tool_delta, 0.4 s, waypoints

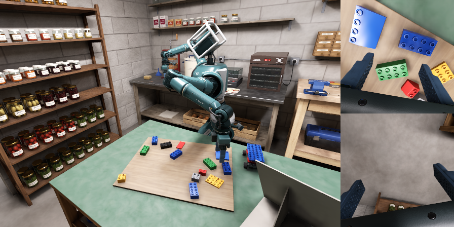R -55 379 1633, 0 100 0, -13 0 -99, 110. L 205 520 668, -1 100 2, -3 2 -100, 73. Base. Camera 597, -2 41 91, 100 5 0

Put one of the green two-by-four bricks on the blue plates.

R500500500 L458499524499500447500
